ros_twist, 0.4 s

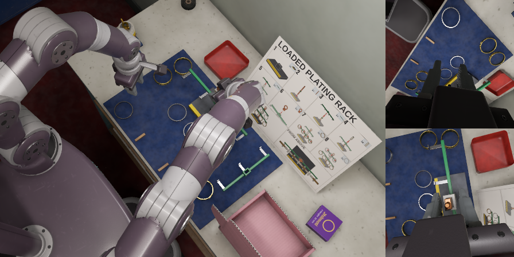R 568 95 191, 2 51 -86, 100 -1 2, 32. L 375 245 250, 0 -1 -100, 88 48 0, 32. Base. Camera 165 -273 1387, 21 26 -94, 78 -62 1

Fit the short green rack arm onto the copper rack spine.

right_twist: {linear: {x: -0.003, y: -0.091, z: 0.023}, angular: {x: 0.00, y: 0.00, z: -0.07}}
right_gripper: {position: 0.032}
left_twist: {linear: {x: -0.001, y: 0.001, z: 0.000}, angular: {x: 0.00, y: 0.00, z: 0.00}}
left_gripper: {position: 0.032}
cmd_vel: {linear: {x: 0.000, y: 0.000}, angular: {z: 0.000}}
